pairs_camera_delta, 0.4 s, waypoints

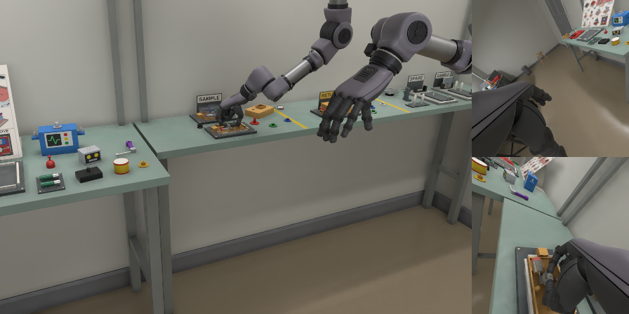R -27 -113 1611, -7 91 41, -97 -16 20, 3, tips 15 33 108, 22 58 110, 5 43 64, -12 41 58, -27 39 52. L 233 -58 902, -3 91 41, 90 -16 41, 96, tips 15 12 123, 26 -105 124, 5 -106 125, -16 -106 122, -40 -102 103. Base. Camera 587, 3 -91 -41

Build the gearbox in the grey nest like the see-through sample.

R: position x=+0 y=-6 z=-3 rotation rx=-0.1 ry=-0.7 rz=-0.2 grip=+4 thumb thumb_x=+0 thumb_y=-2 thumb_z=+0 index index_x=+0 index_y=+3 index_z=+0 middle middle_x=+0 middle_y=+0 middle_z=+6 ring ring_x=+0 ring_y=-1 ring_z=+6 little little_x=+0 little_y=-1 little_z=+5 | base forward=+0 left=+0 turn_left=+0.0
